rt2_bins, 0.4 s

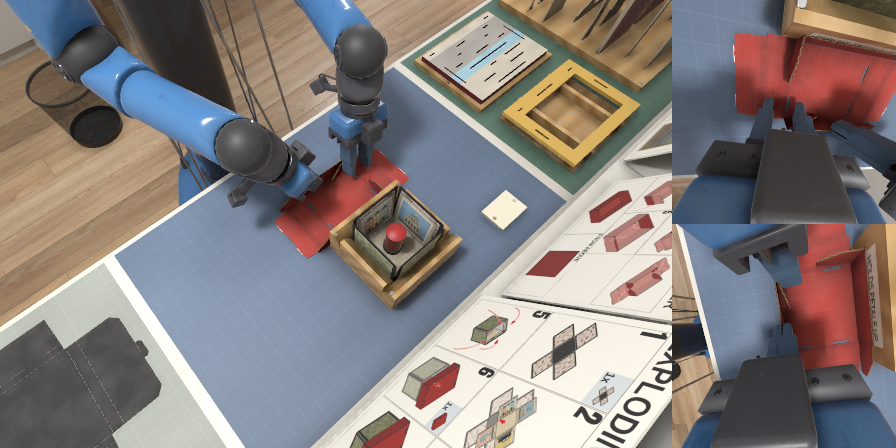R 413 -31 31, 0 47 -88, 100 -2 -1, 1. L 435 61 25, 16 -14 -98, -5 -99 13, 30. Base. Camera 759 -274 694, -34 29 -89, 67 75 -1

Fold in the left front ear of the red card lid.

0 128 128 128 128 128 128 254 133 135 128 128 128 128 174 128 128 128
